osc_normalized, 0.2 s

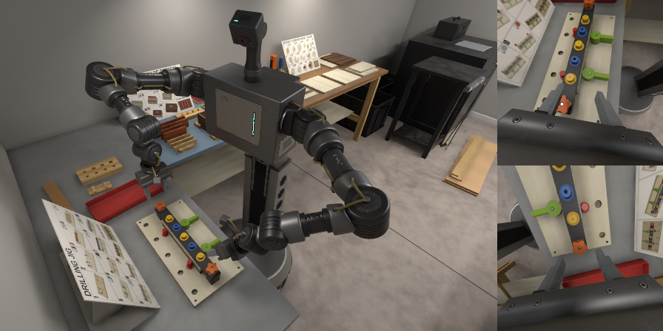R 444 -139 159, 0 0 -100, 98 -20 0, 58. L 468 198 135, 5 -65 -76, -96 17 -21, 58. Base. Camera 865 589 948, -63 -45 -63, -61 79 4

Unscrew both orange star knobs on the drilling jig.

[0.000, 0.000, 0.000, 0.000, 0.000, 0.000, -0.06, 0.021, -0.029, -0.024, 0.184, 0.076, -0.041, -0.06, 0.000, 0.000, 0.000]
